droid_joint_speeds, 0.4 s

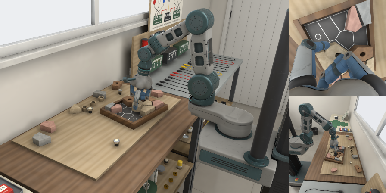R joints 7 -7 4 131 -3 38 74, 539 -11 79, 12 4 -99, 30 -95 0, 70, tips 0 -44 157, -23 0 97, 0 44 158, 15 0 130. Torso joints 565. Base. Camera -81 1128 719, 41 -81 -42, -88 -48 6

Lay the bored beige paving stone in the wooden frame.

[0.00, 0.00, 0.05, 0.04, -0.01, -0.10, -0.01, 0.66, 0.000, 0.000, 0.000, 0.000, 0.000, 0.000, 0.000, 0.000, 0.000, 0.000, 0.000, 0.000, 0.000, 0.000, 0.000, 0.000]
